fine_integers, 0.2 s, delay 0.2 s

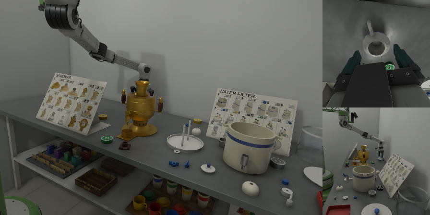R 907 -80 94, 0 0 -100, 26 -96 0, 94. Base. Camera -313 -831 469, 86 42 -28, 46 -88 9
90744,-8009,9448,31108,4192,-25,9400,0,0,0

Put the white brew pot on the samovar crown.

90788,-8026,6844,31109,4213,30,9400,5,5,0
